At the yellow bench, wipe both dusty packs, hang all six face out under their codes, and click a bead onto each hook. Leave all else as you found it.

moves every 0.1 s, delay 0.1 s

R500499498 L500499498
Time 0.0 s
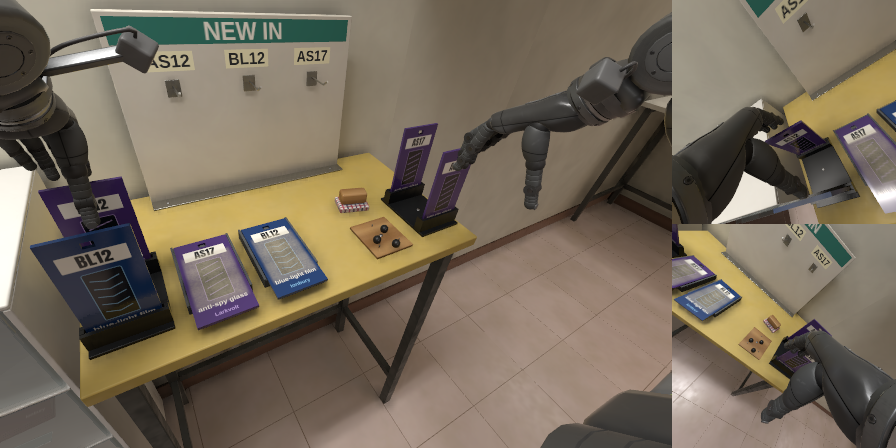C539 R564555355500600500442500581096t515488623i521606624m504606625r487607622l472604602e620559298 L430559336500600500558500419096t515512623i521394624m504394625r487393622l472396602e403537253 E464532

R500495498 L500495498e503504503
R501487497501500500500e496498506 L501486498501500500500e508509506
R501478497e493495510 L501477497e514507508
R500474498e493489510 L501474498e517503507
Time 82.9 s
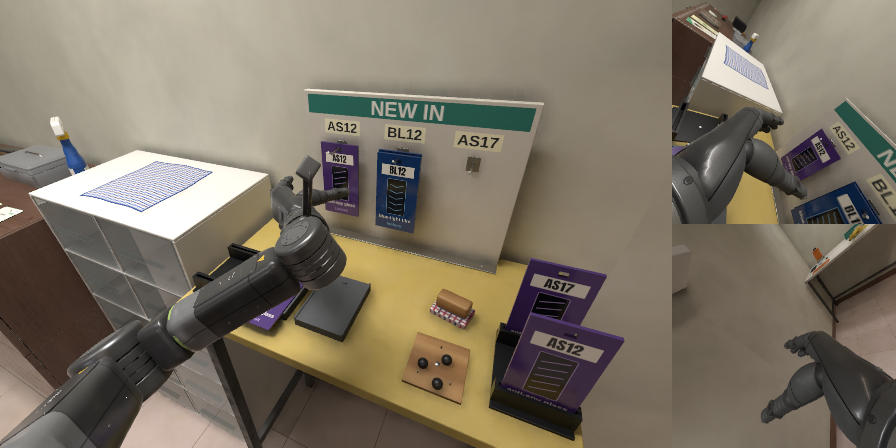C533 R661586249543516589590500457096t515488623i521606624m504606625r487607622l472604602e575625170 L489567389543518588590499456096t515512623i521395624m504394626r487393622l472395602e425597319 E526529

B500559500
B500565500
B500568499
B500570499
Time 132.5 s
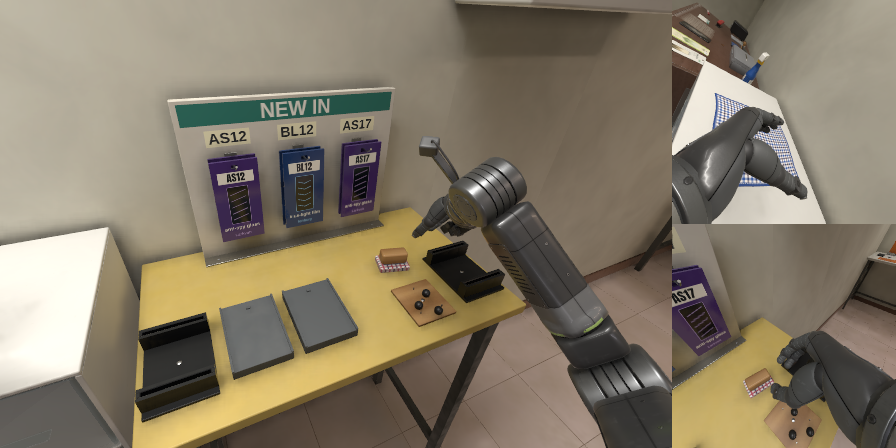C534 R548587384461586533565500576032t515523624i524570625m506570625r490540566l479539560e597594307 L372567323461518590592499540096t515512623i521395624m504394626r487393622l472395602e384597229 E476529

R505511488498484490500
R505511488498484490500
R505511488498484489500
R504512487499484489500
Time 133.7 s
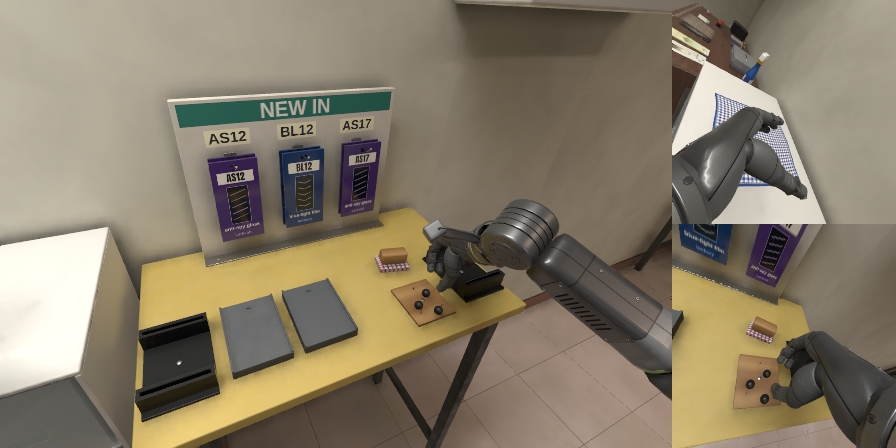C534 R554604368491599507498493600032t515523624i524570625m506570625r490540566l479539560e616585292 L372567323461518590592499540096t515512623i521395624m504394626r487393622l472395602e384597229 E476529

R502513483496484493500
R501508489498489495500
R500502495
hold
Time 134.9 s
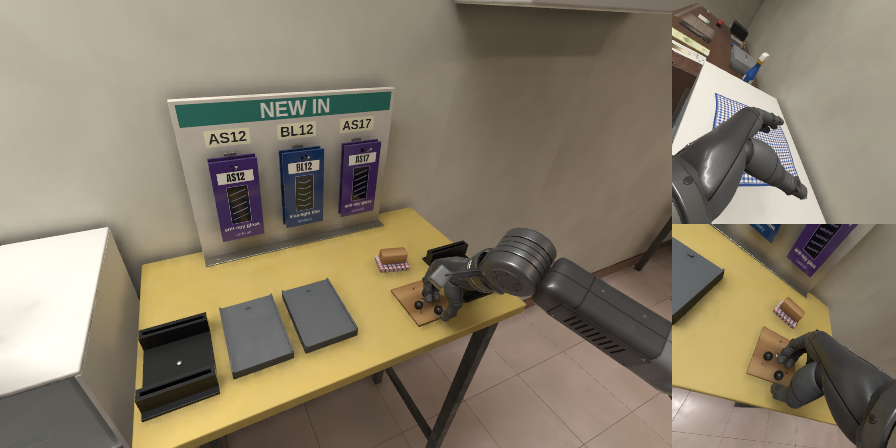C534 R555616362500600501476499597032t515523624i524570625m506570625r490540566l479539560e620584287 L372567323461518590592499540096t515512623i521395624m504394626r487393622l472395602e384597229 E476529

R499500499
hold
hold
Rt500504500i500496500m500495500
hold
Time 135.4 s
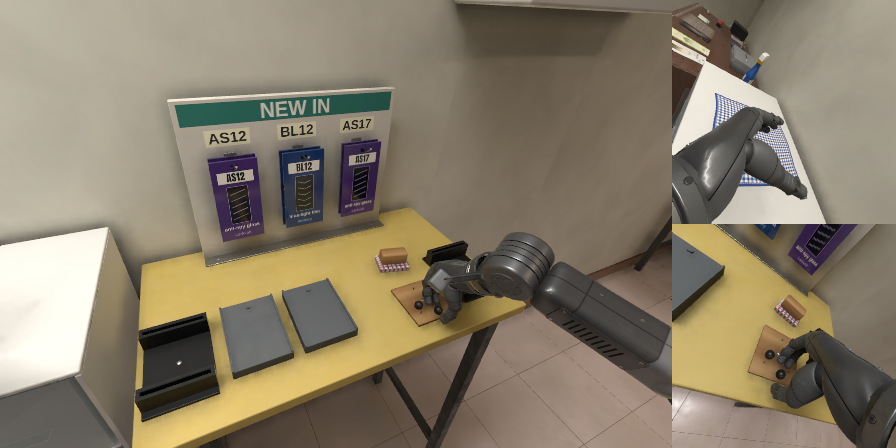C534 R555617361500600501476499597032t515523624i524570625m506570625r490540566l479539560e620585287 L372567323461518590592499540096t515512623i521395624m504394626r487393622l472395602e384597230 E476529

Rt500504500i500496500m500495500
Rt500503500i500496500m500495500
Rt500503500i500496500m500495500
Rt500503500i500496500m500495500
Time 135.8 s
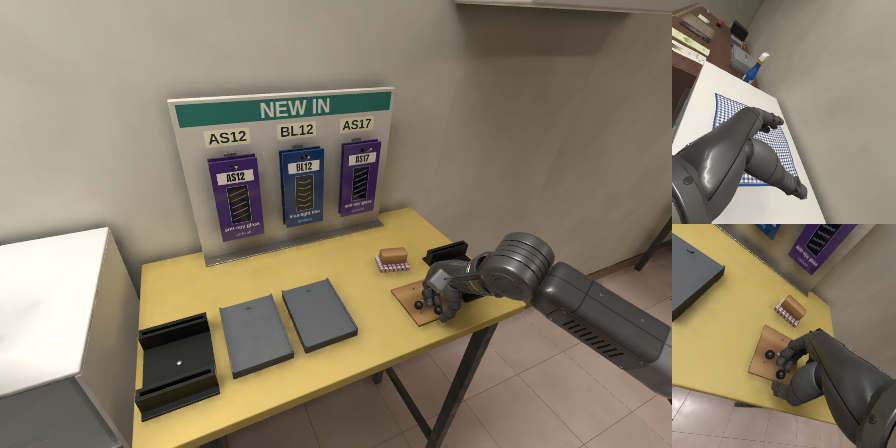C534 R555617361500600501476499597023t515527624i524566625m506565625r490540566l479539560e620585287 L372567323461518590592499540096t515512623i521395624m504394626r487393622l472395602e384597229 E476529

Rt500504500i500496500m500495500
Ri500496500m500495500
Rt500504500i500496500m500495500
Rt500499500i500496500m500500499
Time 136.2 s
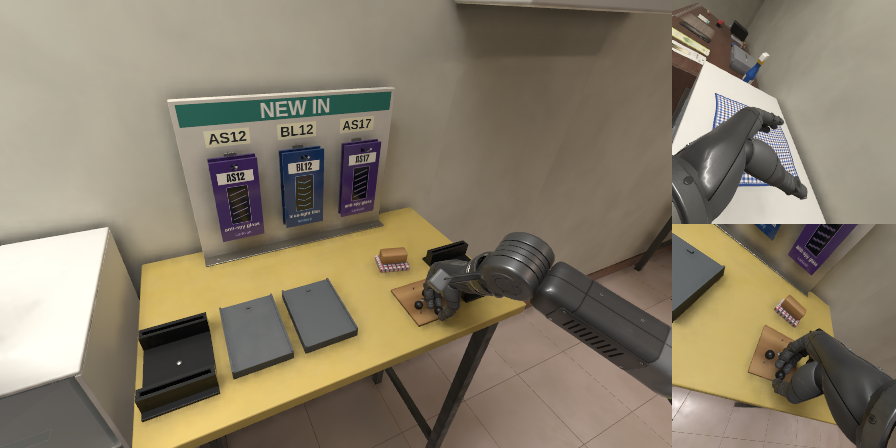C534 R555617361500600501476499597013t515531624i524560625m506558626r490540566l479539560e620585287 L372567323461518590592499540096t515512623i521395624m504394626r487393622l472395602e384597229 E476529

Ri500496500m500500499
Ri500495500
Ri500495500
Rt500501500
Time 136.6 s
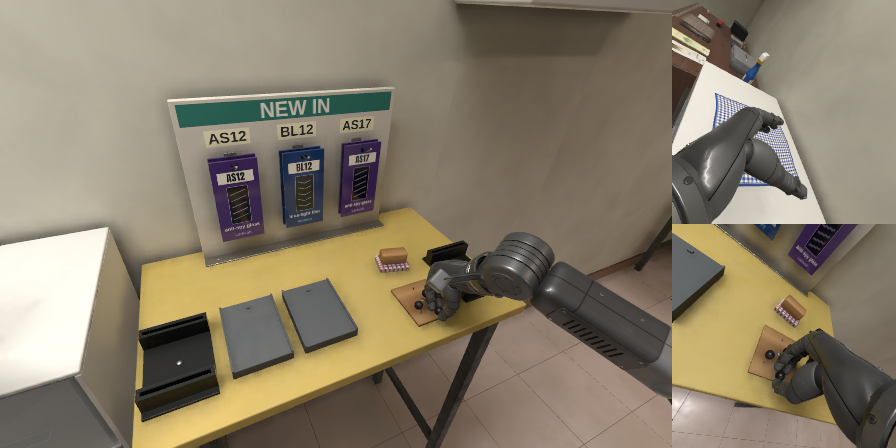C534 R555617361500600501476499597012t515530624i524555625m506558625r490540566l479539560e620585287 L372567323461518590592499540096t515512623i521395624m504394626r487393622l472395602e384597229 E476529

Rt500507499i499499499m500498499r500500499l500500499
Rt501512497i498498498m500496498r500500497l500500498
Rt502514496i498496498m500495498l500500497
Ri499494498r500500497
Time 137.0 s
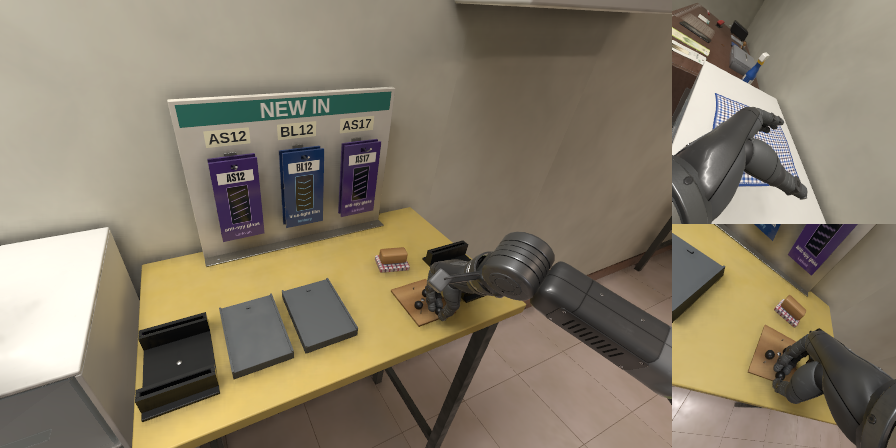C534 R555617361500600501476499597009t515532624i524554625m506557625r490540565l479539559e620585287 L372567323461518590592499540096t515512623i521395624m504394626r487393622l472395602e384597229 E476529

Ri499493498m500494498r500500497l501501497
Rt501511497i499493497r500500497
Rr500500497l501501498
Rr500500497l500500498
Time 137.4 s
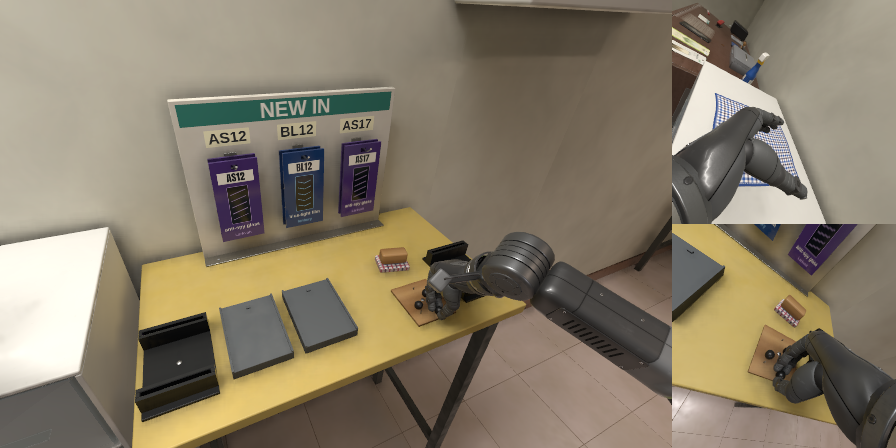C534 R555617361500600501476499597008t516533624i524554625m506557625r490540561l479540555e620585287 L372567323461518590592499540096t515512623i521395624m504394626r487393622l472395602e384597230 E476529

hold
Ri498495498m499494497r500501497l500500498
hold
hold
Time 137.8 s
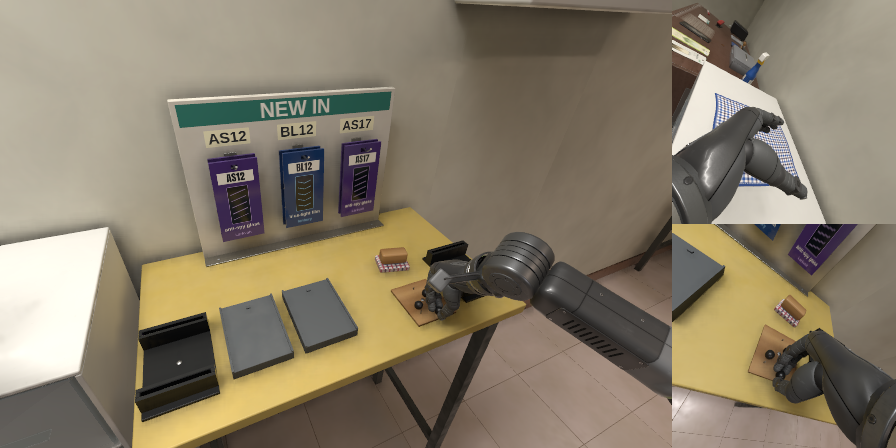C534 R555617361500600501476499597008t516533624i524554625m506557625r491540558l479540553e620585287 L372567323461518590592499540096t515512623i521395624m504394626r487393622l472395602e384597229 E476529

Ri499494498r499501499l500501499
hold
R500497499
R500493499t500511497r500502499l500501499
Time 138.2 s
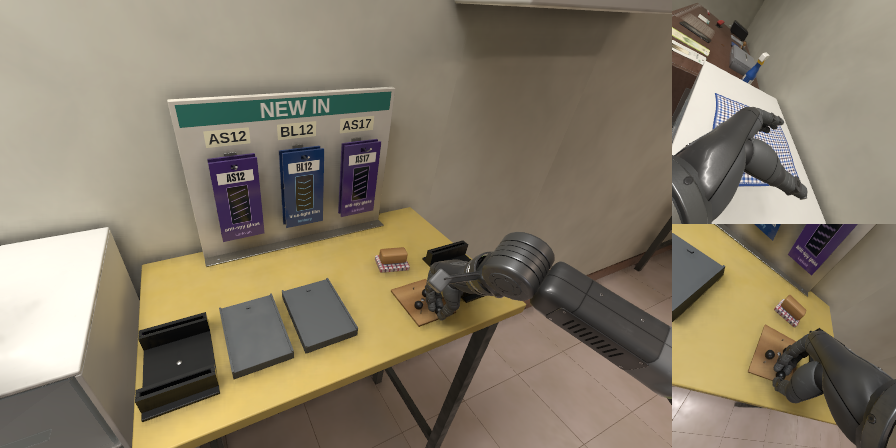C534 R555617361500600501476499597007t516533624i524553625m506557625r490541557l479541552e620585287 L372567323461518590592499540096t515512623i521395624m504394626r487393622l472395602e384597229 E476529

R499485500
R498475501
R495467507503499501500
R489462517510498504500
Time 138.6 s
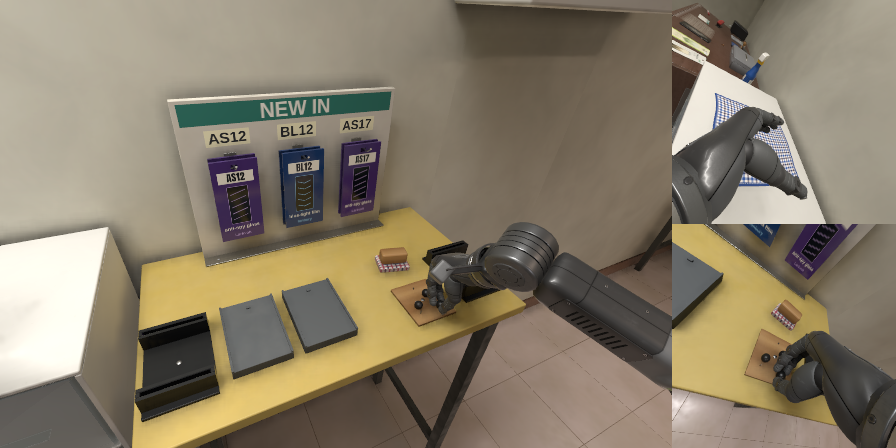C534 R555612362500600501476499597007t516533624i524553625m506557625r490543556l478542551e620583288 L372567323461518590592499540096t515512623i521395624m504394626r487393622l472395602e384597229 E476529

R483460526516497506500
R481460529519497506500
R481460530519497506500
R480461530519497507500
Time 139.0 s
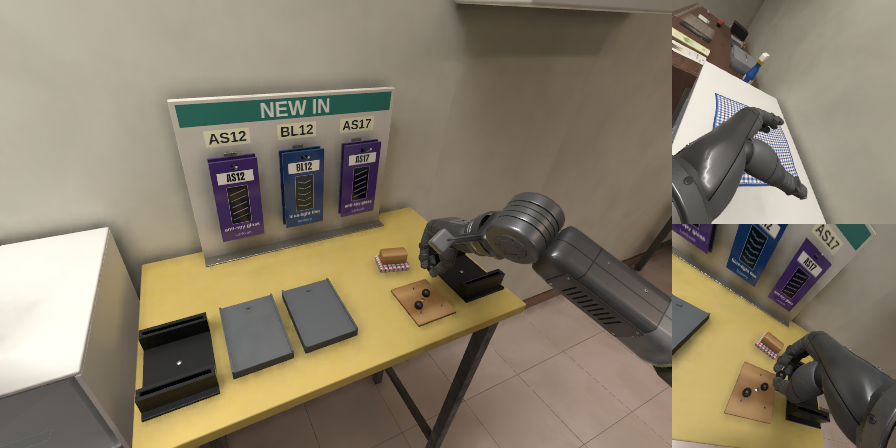C534 R549596372493598520473479594007t516533624i524553625m506557625r490543556l478542551e616583294 L372567323461518590592499540096t515512623i521395624m504394626r487393622l472395602e384597229 E476529

R480461530519497507500
R480461530519497507500
R481462530519497507500
R481462530519497506500
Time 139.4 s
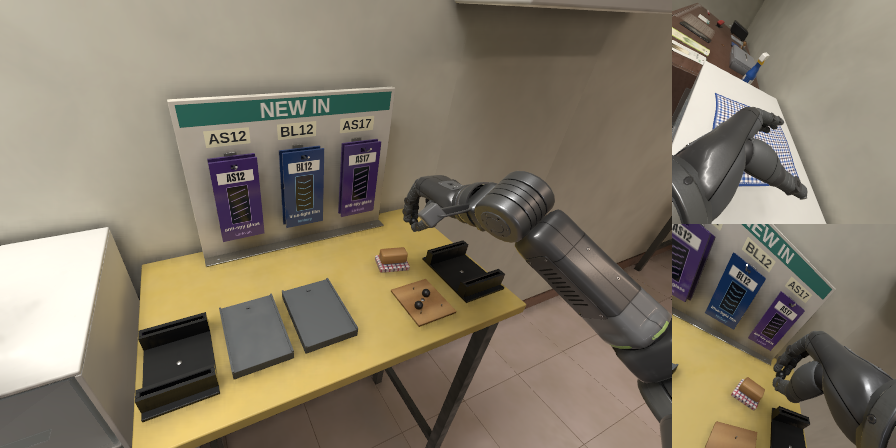C534 R540579386483588544472453584007t516533624i524553625m506557625r490543556l478542551e609587301 L372567323461518590592499540096t515512623i521395624m504394626r487393622l472395602e384597229 E476529

R481461530519497506500
R480462529519497507500
R481465530518497507500
R482470530517497506500
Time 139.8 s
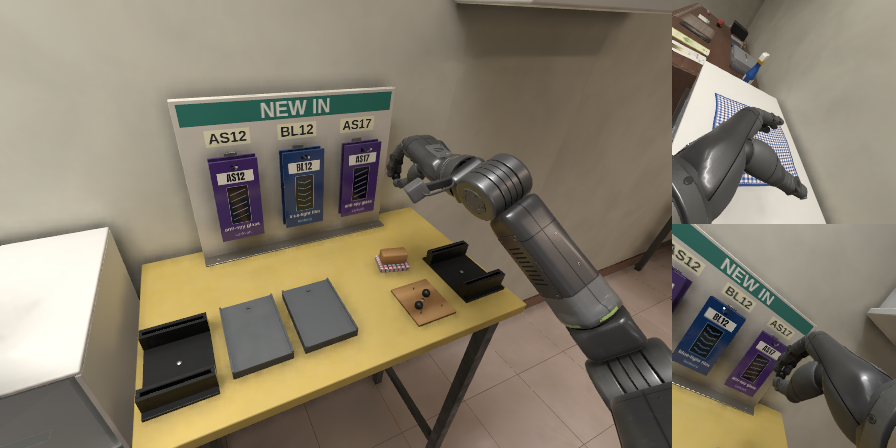C534 R532563400473572564474430567007t516533624i524553625m506557625r490543556l478542551e598591308 L372567323461518590592499540096t515512623i521395624m504394626r487393622l472395602e384596229 E476529

R484481528513498504500
R486498524507499502500
R491506516
R496505507
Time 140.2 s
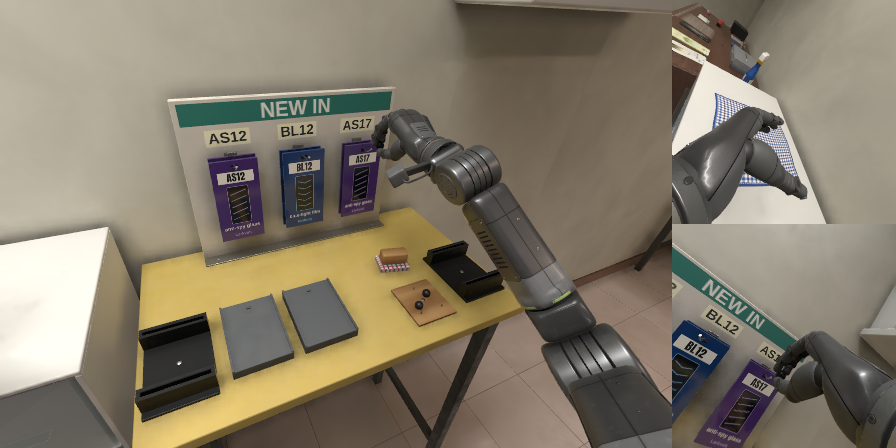C534 R525555412467558575477418553007t516533624i524553625m506557625r490543556l478542551e588592314 L372567323461518590592499540096t515512623i521395624m504394626r487393622l472395602e384596229 E476529

Rt499511496i499496498m500494497
hold
hold
hold
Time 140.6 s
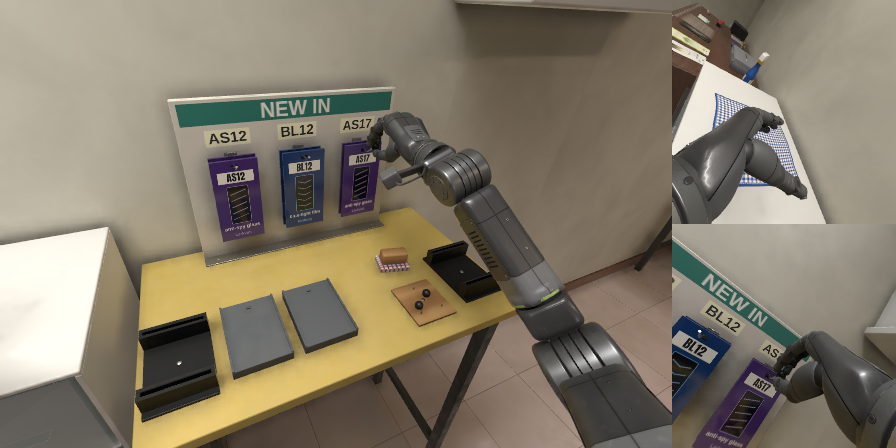C534 R524557415467557575477418552007t515533624i524553625m506557625r490543556l478542551e586593315 L372567323461518590592499540096t515512623i521395624m504394626r487393622l472395602e384596229 E476529

R498501502t499507499i499497500m500495498
R496504505
R496504506i499497499
R497503505t500508498
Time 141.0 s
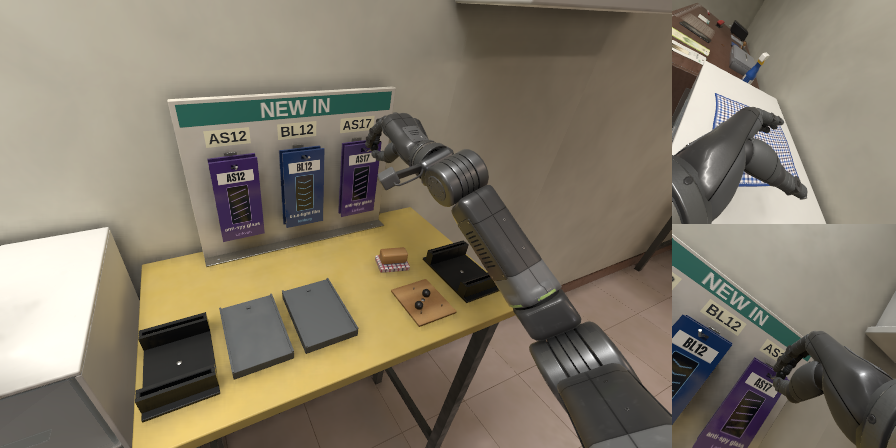C534 R523558415467557575477418552008t515533624i524553625m506557625r490543556l478542551e585593315 L372567323461518590592499540096t515512623i521395624m504394626r487393622l472395602e384596229 E476529

R498502503
R498502503
hold
R499500500
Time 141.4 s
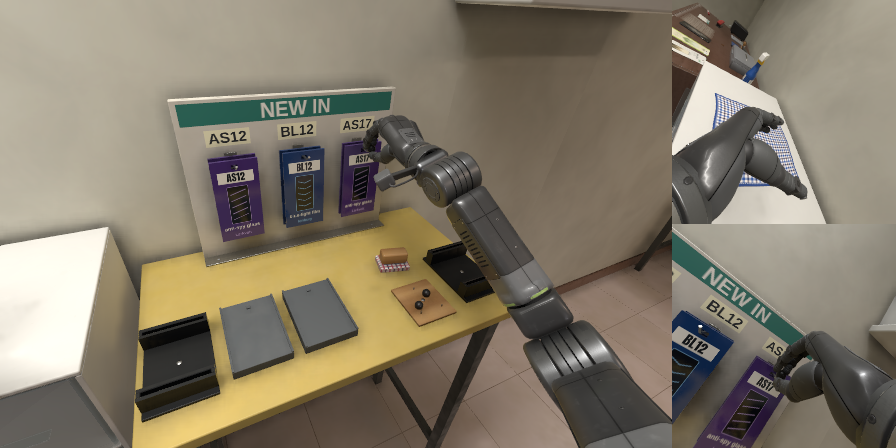C534 R522559418467557575477418552008t514533624i524553625m506557625r490543556l478542551e584593316 L372567323461518590592499540096t515512623i521395624m504394626r487393622l472395602e384596229 E476529

hold
hold
Rt500504499i499499500m500497499
Rt500499500i500499500m500499500
Ri500501500m500501500
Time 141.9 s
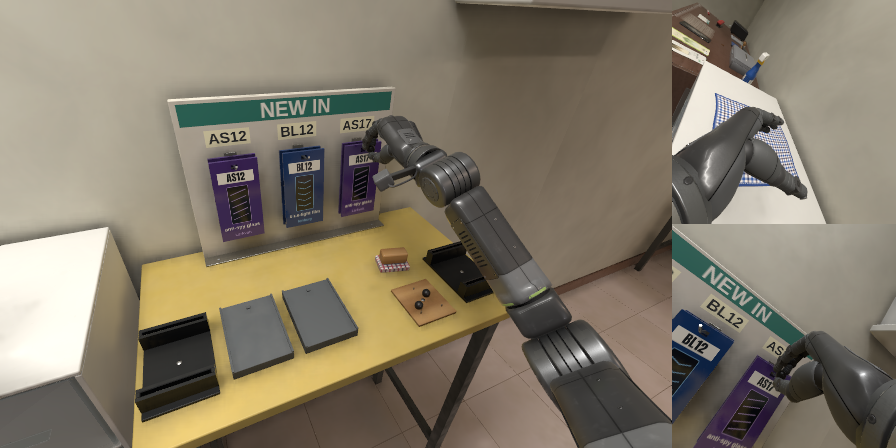C534 R522560418467557575477418552008t514532624i524553625m506557625r490543556l478542551e584593316 L372567323461518590592499540096t515512623i521395624m504394626r487393622l472395602e384596229 E476529

Rt500499500i500502500m500502500
Rt500498500i500503500m500502500
Rt500497500i500503500m500503500
Ri500503500m500503500
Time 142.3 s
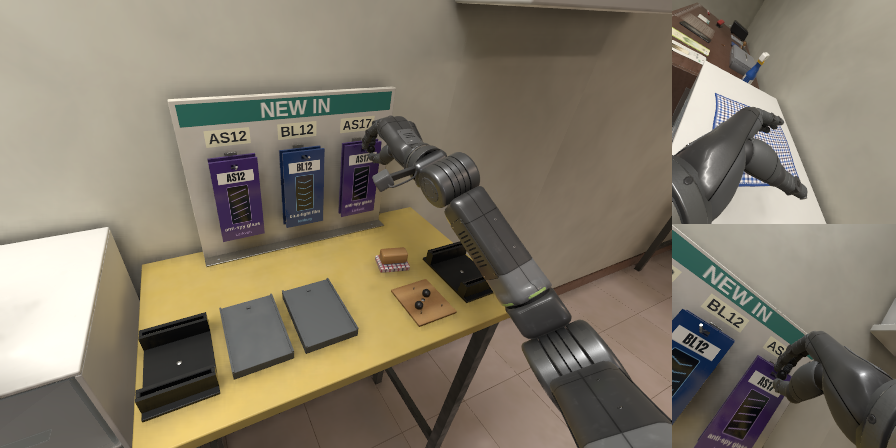C534 R522560418467557575477418552012t514531624i524555625m506560625r490543556l478542551e584593316 L372567323461518590592499540096t515512623i521395624m504394626r487393622l472395602e384596229 E476529

Rt501500500i500504500r500499501l500499501
Ri500506500m500502500r500499502
Rr500498506l501498505
Rr500499504l501499504
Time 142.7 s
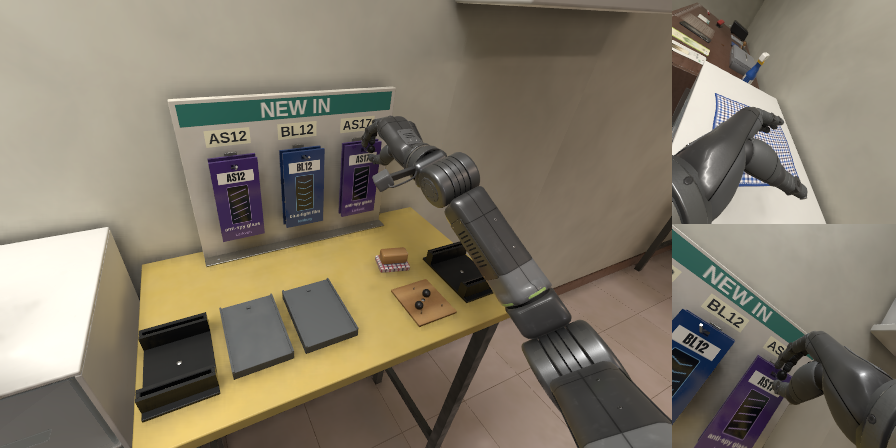C534 R522560418467557575477418552018t515529624i524560625m506563625r490542557l478541551e584593316 L372567323461518590592499540096t515512623i521395624m504394626r487393622l472395602e384596229 E476529

Rr500499507l500499503
R501497497i500501500l501498503
R503495494r500499503l501499503
R505494492r500500502l500500502
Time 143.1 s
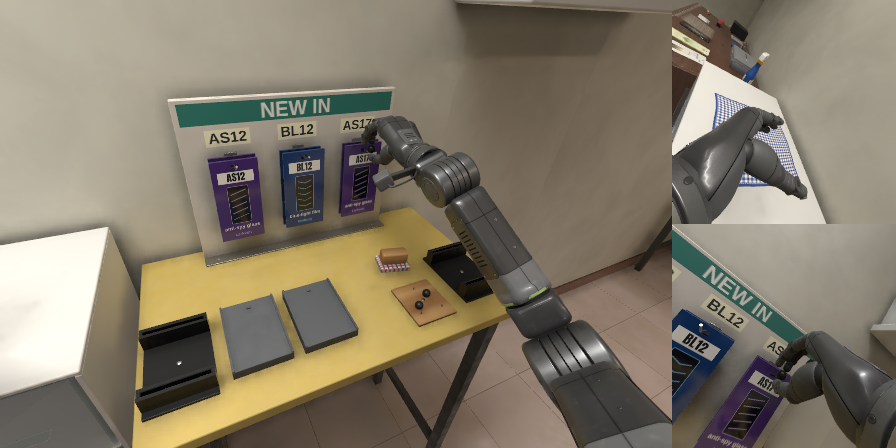C534 R522560418467557575477418552019t515529624i524563625m506564625r490541564l479539556e584593316 L372567323461518590592499540096t515512623i521395624m504394626r487393622l472395602e384596229 E476529

R505493491l500500501
R504494492l500500501
Rl500500501
R501499498
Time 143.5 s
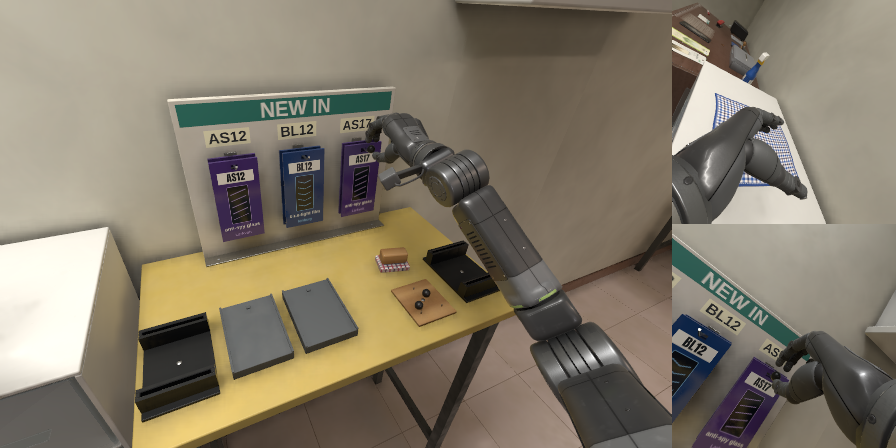C534 R524557415467557575477418552019t515529624i524564625m506564625r490540566l479538558e586593315 L372567323461518590592499540096t515512623i521395624m504394626r487393622l472395602e384596229 E476529

hold
hold
Rt500506500i500496500m500495500
hold
Ri500496500m500495500
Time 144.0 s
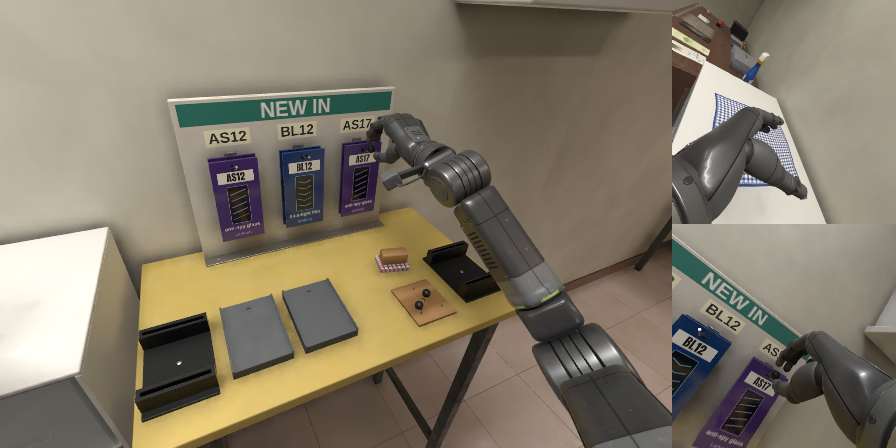C534 R524558415467557575477418552017t515530625i524563625m506563625r490541566l478539559e586593315 L372567323461518590592499540096t515512623i521395624m504394626r487393622l472395602e384596229 E476529

Rt500505500i500495500m500495500
Rt500505500m501495500
Rt500505500i500495500m500495500
Rt500505500i500495500m500495500
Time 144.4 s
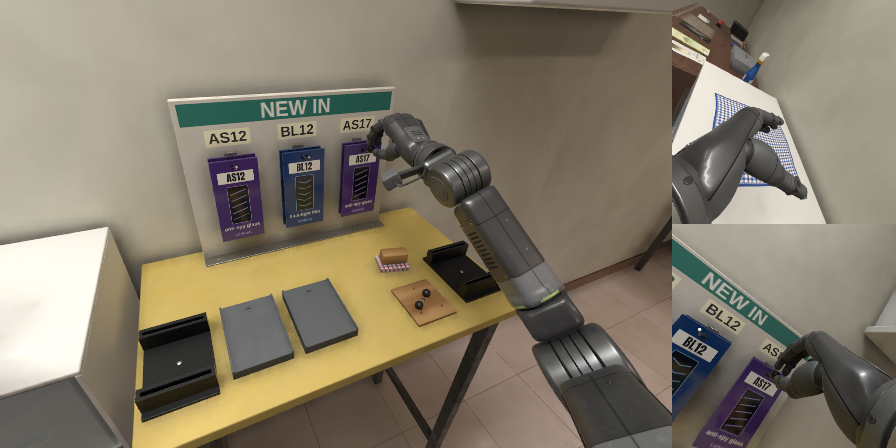C534 R524558415467557575477418552004t515537625i524557625m506556626r490541566l478539559e586593315 L372567323461518590592499540096t515512623i521395624m504394626r487393622l472395602e384596229 E476529

Rt500504500i500495500
Rt500504499i499498499m500498499
Rt501511496i498496498m500495497r500500498l501501499
Rt502518493i498493497m499492496r500500497l501501498
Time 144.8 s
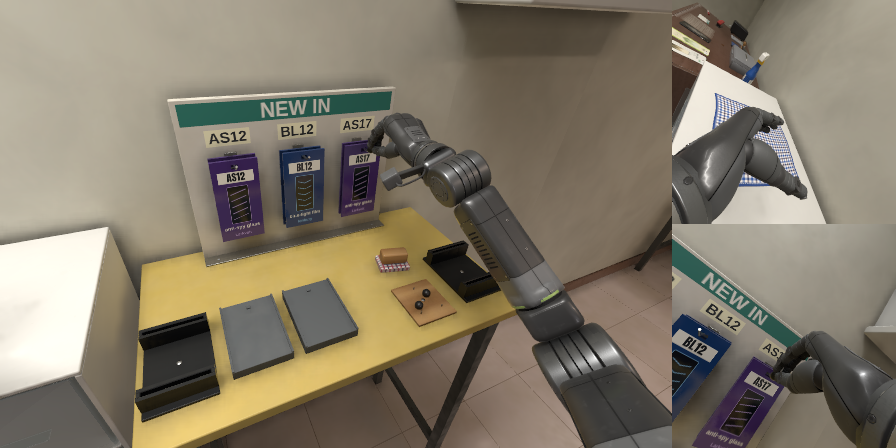C534 R524558415467557575477418552000t515542625i524552625m506552625r490541566l478539559e586593315 L372567323461518590592499540096t515512623i521395624m504394626r487393622l472395602e384596229 E476529

R500499499t501509497i499496499m500495498l501501497
R499500500t500503499i500499500m500498499r500500497
R499500501r500500497l500500498
R498501502r500500497l500500498
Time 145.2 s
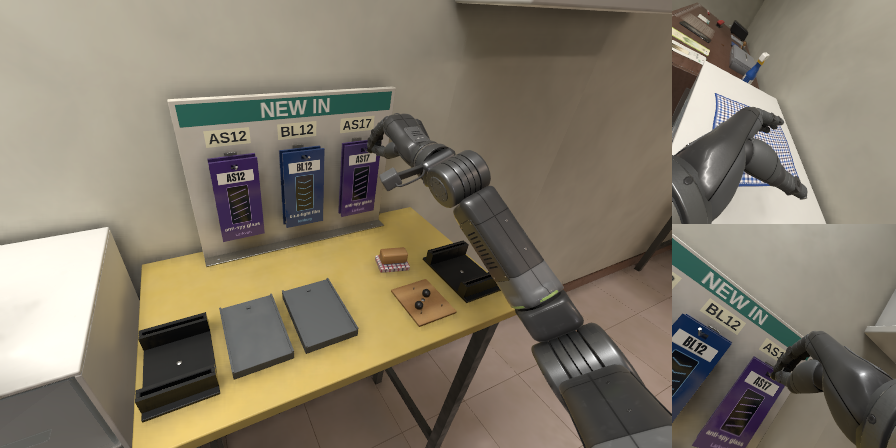C534 R524558415467557575477418552000t515544624i524552625m506551625r490541563l479540556e586593315 L372567323461518590592499540096t515512623i521395624m504394626r487393622l472395602e384596229 E476529

R498502503r500501498l500501498
R498504503t501507498i499497499m500497499l500501500
R497506504t501515494i498493497m499494497
R496508505t502521491i498490496m499491496r499501498l500500499
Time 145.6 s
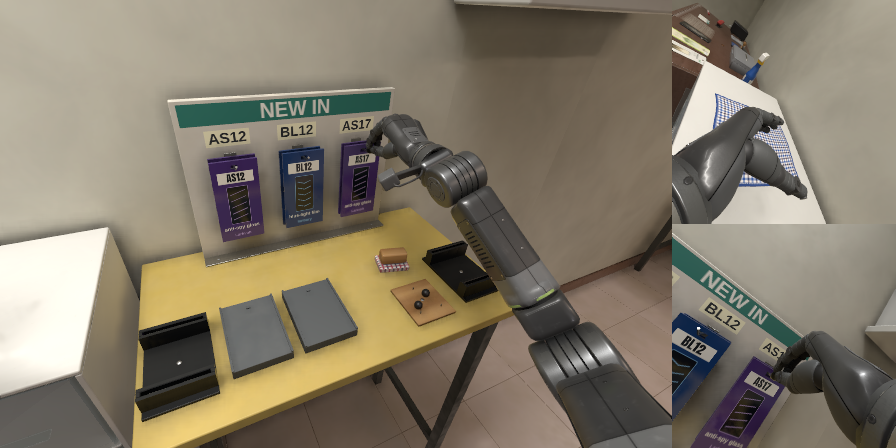C534 R524558417467557575477418552000t516543624i523552625m506550624r490541560l479541554e585593316 L372567323461518590592499540096t515512623i521395624m504394626r487393622l472395602e384597230 E476529

R496509506t501518492i498491496m499492496l500500498
R495511508t501512496i499495498m500495498
R494512510t500506498i499498499m500498499
R494513510t500505498r500500501l500500501
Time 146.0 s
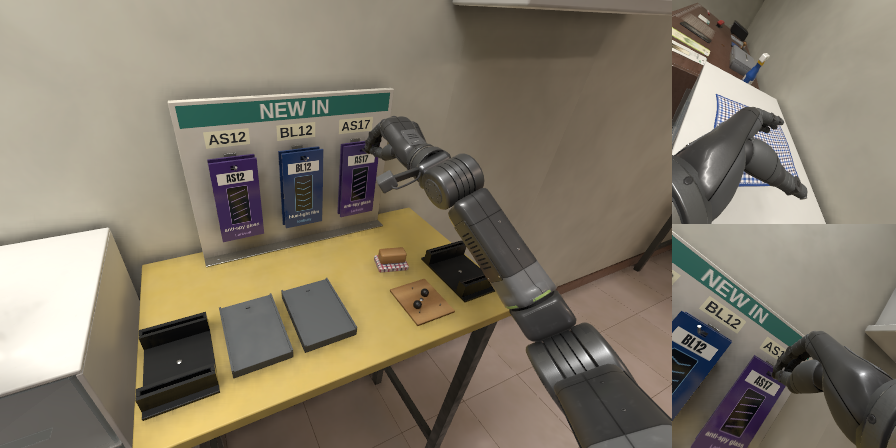C533 R523559418466556576477417551000t515545624i524552625m506549624r490542558l478541553e584594317 L372567323461517590592499540096t515512623i521395624m504394626r487393622l472395602e383597231 E476529

R494513510r500499502l501500502
Rl501499502
Rr500499502
Rm500499500l500500501
R496507505t500504499i499499500m500501501r500500501l500500501
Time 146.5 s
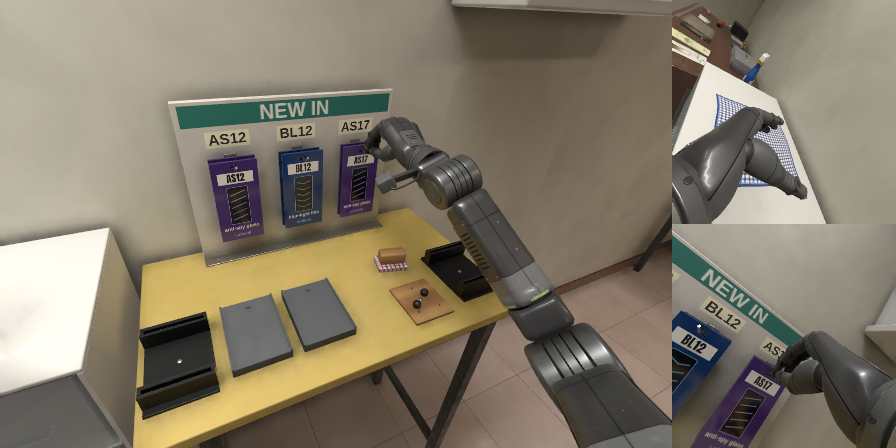C533 R523559418466556576477417551000t515544624i524552625m506549624r490541561l479540555e584594317 L372567324461517590592499540096t515512623i521395624m504394626r487393622l472395602e383597231 E476529

R500498497t500494501i500507501m501509502r500500502l500500502
R505491486497500500500t500483501i502515500m501518501
R510488474496500499500t499480501i501517500m501520501r500500502l500500502
R515496468493502498500i500512500m500514500r500500502l500500502
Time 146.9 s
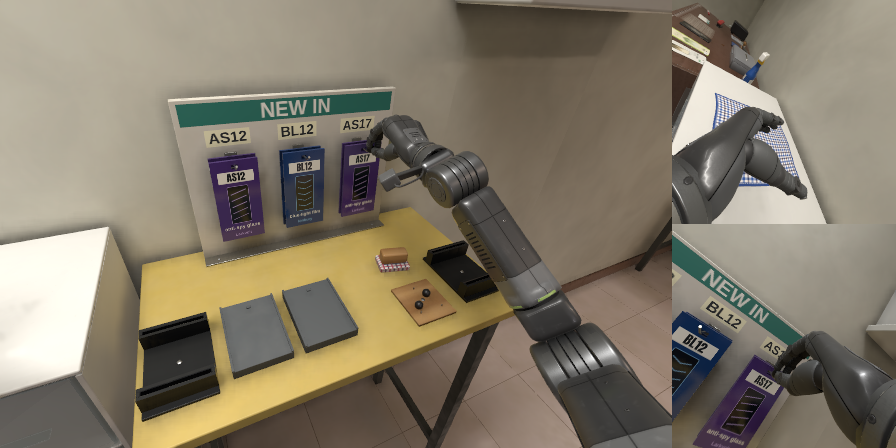C534 R525558414467558574477419553004t516539624i524559626m506557625r490541563l478540557e587593314 L372567323461518590592499540096t515512623i521395624m504394626r487393622l472395602e384596229 E476529

R517514470488504497500t500492500r500500502
R517528474484506496500m500502500r500500502
R516534477482506495500l501500501
R515535477482506495500r500499501
